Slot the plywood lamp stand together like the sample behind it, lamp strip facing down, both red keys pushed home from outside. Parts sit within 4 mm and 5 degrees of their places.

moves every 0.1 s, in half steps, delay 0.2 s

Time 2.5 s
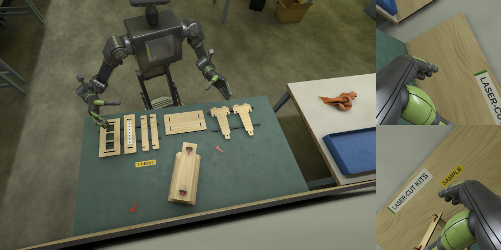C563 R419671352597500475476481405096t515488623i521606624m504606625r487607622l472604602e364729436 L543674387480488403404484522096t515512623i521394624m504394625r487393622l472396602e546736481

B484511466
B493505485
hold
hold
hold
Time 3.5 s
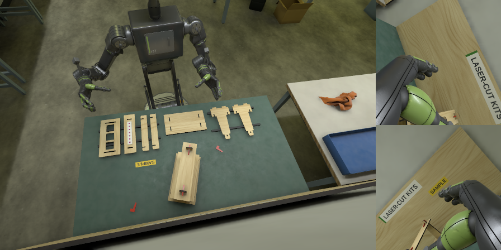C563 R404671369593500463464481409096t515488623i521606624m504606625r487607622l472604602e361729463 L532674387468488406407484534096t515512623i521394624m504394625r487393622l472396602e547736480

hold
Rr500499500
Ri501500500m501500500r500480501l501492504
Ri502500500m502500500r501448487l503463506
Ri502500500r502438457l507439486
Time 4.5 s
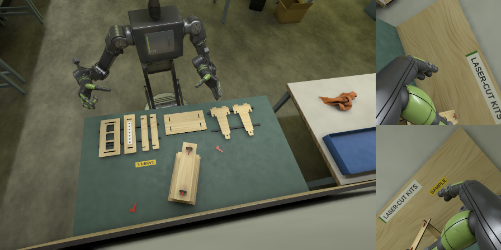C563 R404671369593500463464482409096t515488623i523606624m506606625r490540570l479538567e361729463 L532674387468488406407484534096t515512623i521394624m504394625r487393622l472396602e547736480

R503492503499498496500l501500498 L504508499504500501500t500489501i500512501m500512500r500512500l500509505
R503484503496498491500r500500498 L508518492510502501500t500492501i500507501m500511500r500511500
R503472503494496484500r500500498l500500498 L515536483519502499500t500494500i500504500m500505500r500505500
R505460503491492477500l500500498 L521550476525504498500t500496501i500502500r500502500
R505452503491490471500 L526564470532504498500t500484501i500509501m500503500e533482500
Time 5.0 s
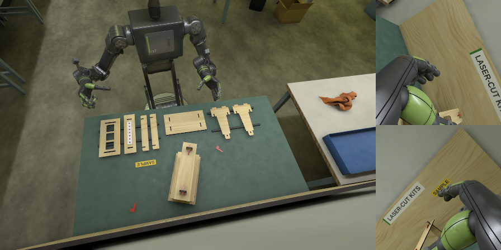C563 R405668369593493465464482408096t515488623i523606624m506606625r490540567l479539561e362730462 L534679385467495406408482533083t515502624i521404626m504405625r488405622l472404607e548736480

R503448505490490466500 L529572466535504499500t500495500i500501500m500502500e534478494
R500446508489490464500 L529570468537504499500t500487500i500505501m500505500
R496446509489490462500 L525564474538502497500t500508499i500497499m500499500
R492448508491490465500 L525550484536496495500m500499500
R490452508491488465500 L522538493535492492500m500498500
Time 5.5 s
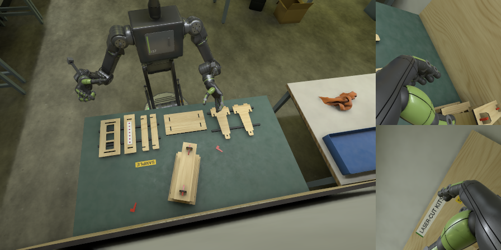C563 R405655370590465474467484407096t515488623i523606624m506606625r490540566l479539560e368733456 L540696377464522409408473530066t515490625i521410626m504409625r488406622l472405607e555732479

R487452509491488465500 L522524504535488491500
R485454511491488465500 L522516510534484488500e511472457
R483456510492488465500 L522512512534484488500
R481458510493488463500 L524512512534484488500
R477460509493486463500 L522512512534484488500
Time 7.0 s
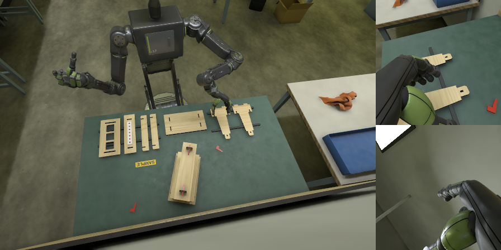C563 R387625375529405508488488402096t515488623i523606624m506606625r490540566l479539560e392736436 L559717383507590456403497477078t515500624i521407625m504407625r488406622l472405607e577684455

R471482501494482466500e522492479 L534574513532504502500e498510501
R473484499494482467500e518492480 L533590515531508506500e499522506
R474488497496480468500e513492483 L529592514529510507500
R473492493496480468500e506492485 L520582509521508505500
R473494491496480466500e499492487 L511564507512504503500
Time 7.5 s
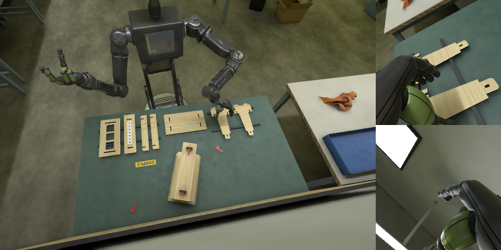C563 R379622374500401515499485401096t515488623i523606624m506606625r490540566l479539560e396735431 L566735386505598482402501479078t515500624i521407625m504407625r488406622l472405607e576684454

R474496489496480466500e492492490 L505542505
R477498492497482472500e490492491 L501524502
R486500497498490485500e495496495 L500508502500500500500
R496498501e499498498 L498500501
R500498502500500498500e502500499
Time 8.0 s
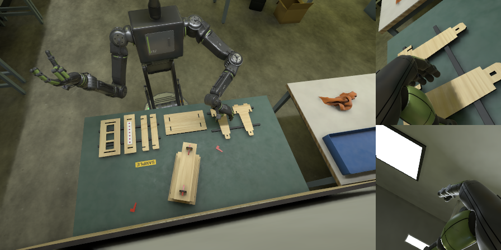C563 R371622371469406515511481403096t515488623i523606624m506606625r490540566l479539560e395733428 L568749388502599490402500482078t515500624i521407625m504407625r488406622l472405607e575689455

Re502500499
hold
hold
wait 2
R500494506 L500496502
L500494502
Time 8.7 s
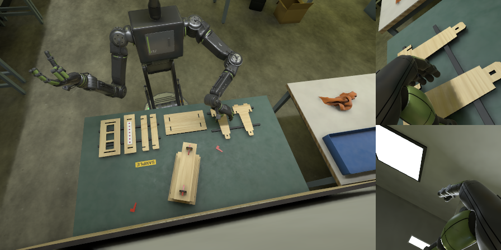C563 R371622371469406515511481402096t515488623i523606624m506606625r490540566l479539560e395733428 L568749388502599490402500482078t515500624i521407625m504407625r488406622l472405607e575689455

hold
hold
hold
R491500494499490487500 L501504502i500501500r500501500l501501500
R483504485498482475500 L503508503
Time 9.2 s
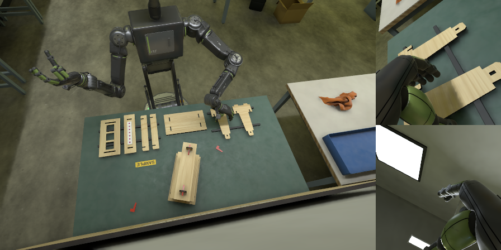C563 R371621371469406515511481402096t515488623i523606624m506606625r490540566l479539560e393733429 L568748388502599490402500482078t515500624i521407625m504407625r488406622l472405607e575689455

R483506479500478469500 L505516505
R484510473502478468500 L507522506502500500500t500499500
R489514470504478468500 L505526503
R491516469506478470500 L504526501t500494500i500507500m500506500r500506500l500510502
R498520468509476473500 L501522502t500488500i500513500m500512500r500512500l500511502
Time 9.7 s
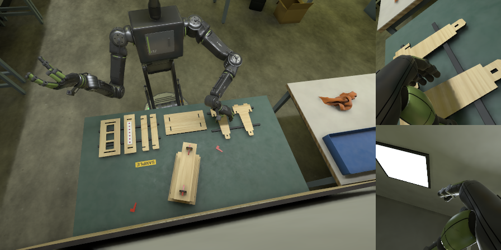C563 R366625364443418506523477405096t515488623i523606624m506606625r490540566l479539560e393731426 L569753388501600491402500482077t515499624i521407625m504407625r488406622l473406607e575691455

R506526470513476474500t500505501i500493501m500494500 L499516504t500488500m500512500r500512500l500510501
R515534475518474480500t500512501i500485501m500488500 L500510502t500497500i500501500m500500499r500506500l500502500
R522540479520474485500t500513501i501486501m500488500 Lt500493500i500501500m500499500r500501500l500501500
R525542482524472488500t500513500i501489500m500488500 L500502502t500488500i500504500
R529544483526472488500t500512500i500489500m500488500 Lm500502500r500502500
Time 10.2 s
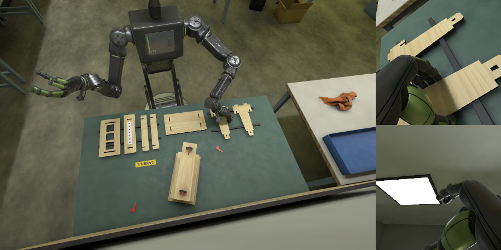C563 R368633356429432484538482409084t515496624i523594626m506598625r490540566l479539560e389730426 L570757388501600491402500482061t515492624i521417625m504415625r488416622l473417609e574693455

R531544483525472490500t500506500i500496500m500489500 Lt500488499i500507500m500504500l500502500
R531544483525472490500t500506500i500496500m500495500 Lt500489499i500508500
R529544483525472490500t500502500i500499500m501500500
R527542484525474490500t500506500i500496500m500499500r500501499l500500499
R517526492516484494500t500501500i500499500m500499500r500501500 L500500502
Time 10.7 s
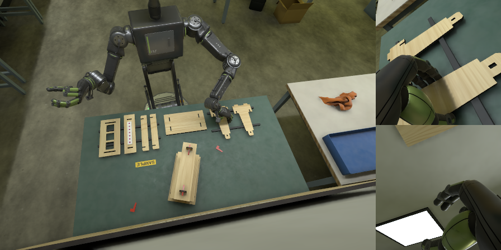C563 R376646349431447452559497419058t515510624i524583626m506583625r490540566l479539560e377729433 L570757388501600491402500482058t516490625i521417626m504416625r487416622l473419609e574693455

Rt500505500i500497500m500496500r500500499
Rt500499500i500500499m500499500r500500501
R500496502t500499500
Ri500501500l500500501
hold
R506508500505494497500 L500496502
R519526490516482494500e482492508 L500490502
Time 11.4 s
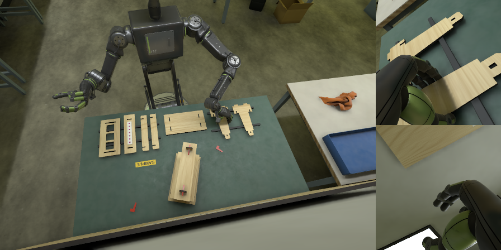C563 R378651347434454440566502425054t515512624i524581625m506582625r490540566l478539560e371727435 L569757388502600491402500482058t516490625i521417626m504416625r487416622l473419609e574693455

R527540484523474491500 L500478502500502502500
R527542482525472490500 L498466501
R527544482528472489500 L487460501495504503500
R527544482528472489500 L471460499492510506500
R526544480525472490500 L454464494487518509500
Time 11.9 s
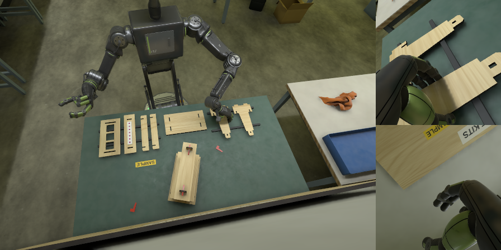C563 R384659343443467425577508437054t515512624i524581625m506582625r490540567l478539560e366724437 L569754388501600490402499482058t516490625i521417626m504416626r487416622l473419609e575692456

R526544480525472490500 L438472490482524512500e510492509
R526544480527472490500 L428478490478528513500e510496511
R528542480525470490500 L426480491478528515500e508498510
R528542480525472490500e474464497 L424480491478528515500
R527544482527472490500e477466492 L422480490478530515500
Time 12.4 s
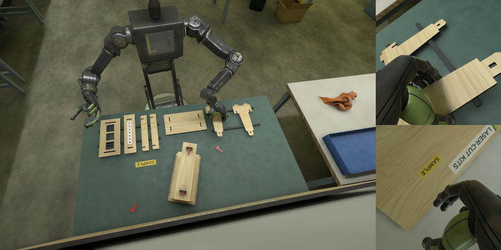C563 R391673337462493408592512462054t515512624i524581625m506582625r490540567l478539560e355716439 L555746385490597478401490501058t516490625i521417626m504416626r487416622l473419609e577690458

R530544489529474491500e480466489 L418480491478530515500
R535544501531480491500e487472488 L415478495478528515500
R541542517533486494500 L408474497477528517500
R546542530536490497500 L405474500475528516500
R550544540538492497500 L402472502475528516500
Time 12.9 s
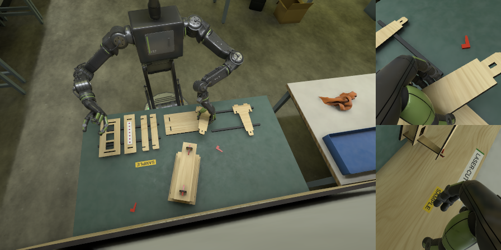C563 R400686333485520403599510487054t515512624i524581625m506582625r490540567l478539560e350707437 L533740382469588464407480530058t516490625i521417626m504416626r487416622l473419609e578691459

R549544544540494498500 L401472501478528515500
R551544544539494500500 L399472499478528515500t499488499e480518482
R551544544539496500500 L403474500477528517500e479518484
R551544544539496500500 L413474502477528517500e484516490
R551544542539494500500 L425476503477528517500e490516498
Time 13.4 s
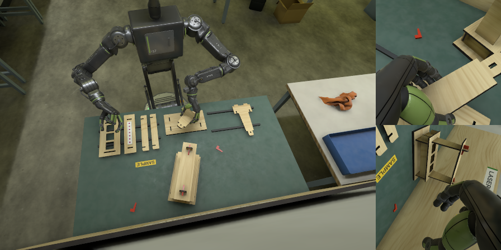C563 R413699343492552415599511498054t515512624i524581625m506582625r490540567l478539560e351704432 L506733380448573457421477557058t516490625i521417626m504416626r487416622l473419609e573696457

R551544542540494498500 L441482503477528517500
R551544542540496498500 L456486503477528517500
R551544542537496499500 L467486502479528517500
R551546542537494499500 L470488503479530519500
R552546540539494500500 L470488503479530519500
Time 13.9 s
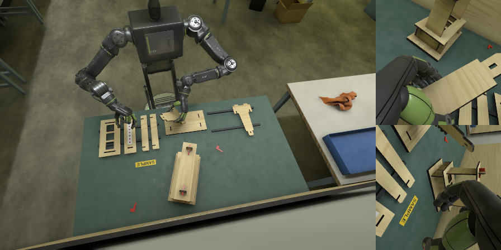C563 R426713354496579439599509506054t515512624i524581625m506582625r490540567l478539560e358706425 L486727380427555460442481579058t515490624i521418626m504416626r487416622l473419609e571701457

R550546540540496498500 L470488503479528517500
R550548540540496498500 L468488502479528517500
R550548540539496500500 L468490502481526518500
R550546538537494499500 L472498503483522516500
R545540534533496498500 L481504503487518511500
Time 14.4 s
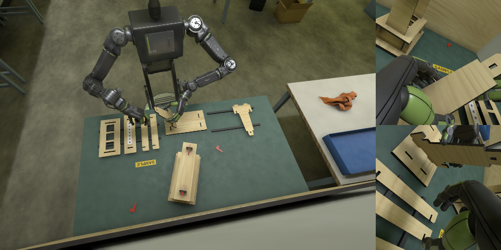C563 R441728367499597475599505514054t515512624i524581625m506582625r490540567l478539560e370712418 L475723380409533475471492595058t515490624i521418626m504416626r487416622l473419609e571707461

R534532527525496498500 L489508503492512506500
R524520521516498500500 L495510503495504503500
R513512514510500501500 L497508503
hold
Lt501488499i499506499
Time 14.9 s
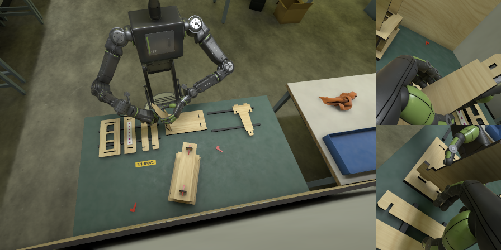C563 R450737375500600498598501518054t515512624i524581625m506582625r490540567l478539560e377715416 L472725381404524483482499598058t515490624i521418626m504416626r487416622l473419609e569710462

hold
hold
hold
hold
R500498500
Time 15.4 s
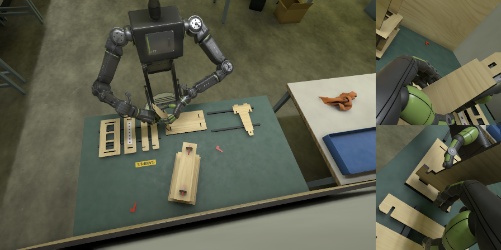C563 R451738376500600500598500518054t515512624i524581625m506582625r490540567l478539560e378716416 L471725381404524482482499598058t515490624i520417625m504416626r487416622l473419609e568711463

hold
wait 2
L501502502500502500500
L503504503499502498500
L508508502
L508510502497502495500
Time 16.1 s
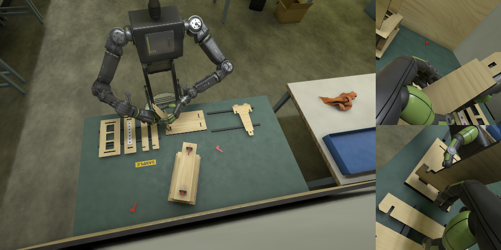C563 R451738375500600500598500518054t515512624i524581625m506582625r490540567l478539560e378716416 L471726381404524483482499598058t515490624i520417625m504416626r487416622l473419609e568711462

L505510503
L503506503499502498500
L503502503
hold
hold
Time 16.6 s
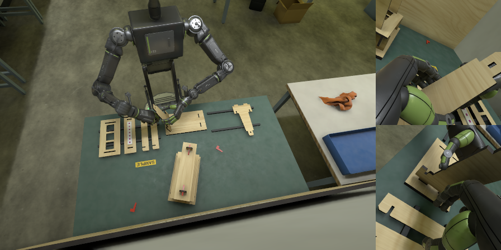C563 R451738375500600500598500518054t515512624i524581625m506582625r490540567l478539560e378716416 L473728381405526484484501599058t515490624i520417625m504416626r487416622l473419609e569711463

hold
L500498502
L500500502499498498500
L498502501
L496500501
L496500501
hold
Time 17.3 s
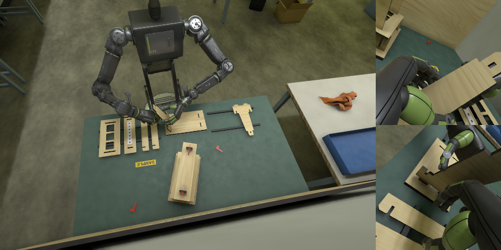C563 R451738375500600500598500518054t515512624i524581625m506582625r490540567l478539560e378716416 L473729381405528483483501599058t515490624i520417625m504416626r487416622l473419609e569711463

L500498502499500504500
L503498503498500508500
L513498505498500514500
L521498505497500520500
L527498507496500524500
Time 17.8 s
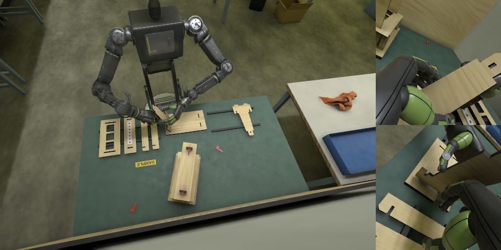C563 R451738375500600500598500518054t515512624i524581625m506582625r490540567l478539560e378716416 L472729381405525483483502599058t515490624i520417625m504416626r487416622l473419609e568713464

L527500507495500526500
L527502507495500526500
L527502507496500524500
L523502506497498520500
L517502504498498516500
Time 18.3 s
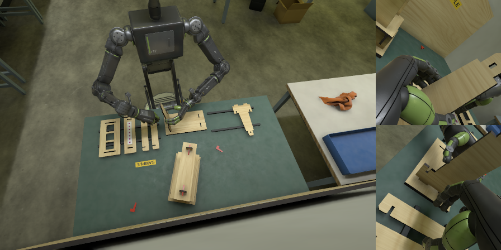C563 R451738375500600500598500518054t515512624i524581625m506582625r490540567l478539560e378716416 L478728382402504483483502599058t516490624i520417625m504416626r487416622l473419609e565721473

hold
L501498502
Lt499489499i501507500m500503499
hold
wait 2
L501498502500502502500
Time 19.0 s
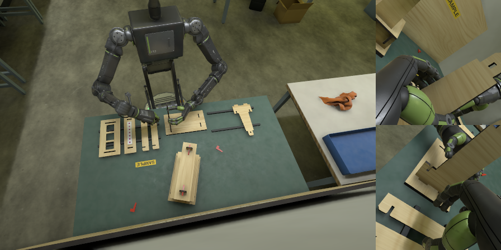C563 R451738375500600500598500518054t515512624i524581625m506582625r490540567l478539560e378716416 L482728383402493482482502598058t515490624i521418625m504416625r487416622l473419609e563725477

L503498503e495504503
L503498503499500504500e493506504
L503502503e493506502
L501506502e496504501
L500510502e494504500
L500510502e494504500
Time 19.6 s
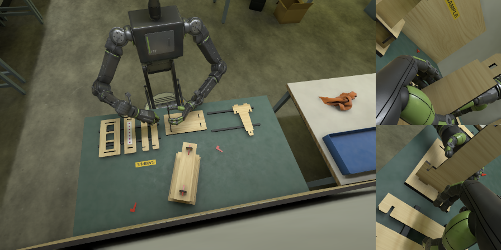C563 R451738375500600500598500518054t515512624i524581625m506582625r490540567l478539560e378716416 L483729383402491483482502598058t515490624i521418625m504416625r487416622l473419609e562726478

L500510502
L501508502
L501504502
hold
hold
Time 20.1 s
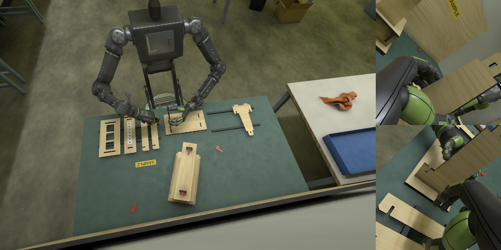C563 R451738375500600500598500518054t515512624i524581625m506582625r490540567l478539560e378716416 L483731383402490483482502598058t516490624i522417625m504416625r488416622l473419609e561727478

Lt499494500i500503500m500501500r500501500
Lt499500500i499500500m500500501r500500501
Lt500502500i500498500m500498500r500498500l500498500
Lt500504500i500496500m500496500r500496500l500495500
Lt499508500i500491500m500491500r500491499l500488499
Lm500494500r500493500l500491499
Lt499504500
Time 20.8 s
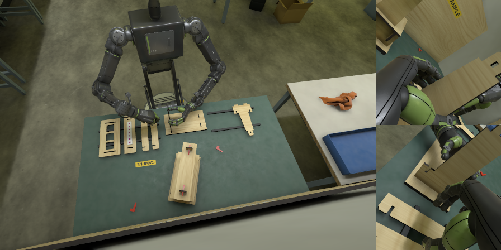C563 R451738375500600500598500518054t515512624i524581625m506582625r490540567l478539560e378716416 L483732383402491482482502598069t516495624i522412626m504411626r488411622l472412609e561727478

Li500499500l500498499
hold
Ll500499500
Ll500501501
L501498502l500499500
L509500504l500499500
L523500506
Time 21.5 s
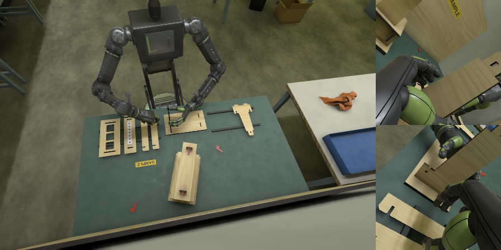C563 R451738375500600500598500518054t515512624i524581625m506582625r490540567l478539560e378716416 L483731383402491482482502598076t515499624i521408626m504408625r487407622l472406608e561727478

L537502508
L551502509502498499500
L563502512507494496500t500501500i500499500m500499500r500499500l500499500
L569502514513488491500
L571502512518484486500m500499500
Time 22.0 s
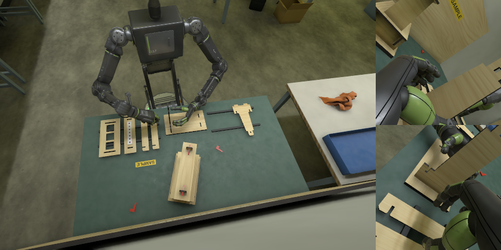C563 R451738375500600500598500518054t515512624i524581625m506582625r490540567l478539560e378716416 L490732384402491482482501598076t515499624i521408626m504408625r487407622l472406607e565725481

L571500512522480485500
L572500510525478484500
L572500510525478484500
L572500510525478482500
L569502512525478482500
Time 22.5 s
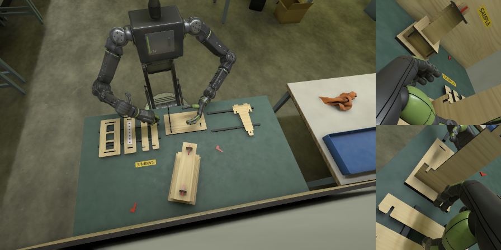C563 R451738375500600500598500518054t515512624i524581625m506582625r490540567l478539560e378716416 L509734386406507467466487593078t515500624i521407626m504407625r487406622l472406607e578713490

L568500509523480481500
L568498509523480481500
L568498509525478482500e527432501
L568500509525478482500e522438502
L570500508525478484500
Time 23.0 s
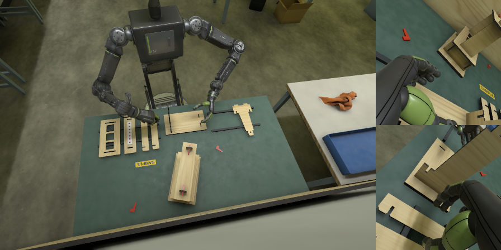C563 R451738375500600500598500518054t515512624i524581625m506582625r490540567l478539560e378716416 L529735388417532453445474580078t515500624i521407626m504407625r487406622l472406607e588696494

L568500507525478484500
L568500507525478482500
L566500507525480482500
L568498507525480482500
L566500507525478482500
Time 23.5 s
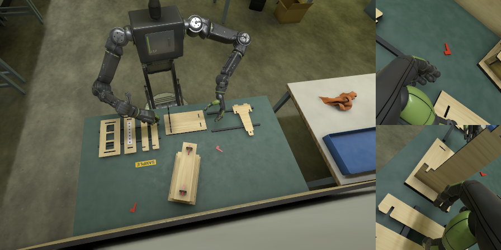C563 R451738375500600500598500518054t515512624i524581625m506582625r490540567l478539560e378716416 L548737390435555448426467559078t515500624i521407626m504407625r487406622l472406607e592684495

L566500507523478481500
L565500504523478481500
L567498505525478482500
L567500505525478482500e497490470
L567500505525478482500
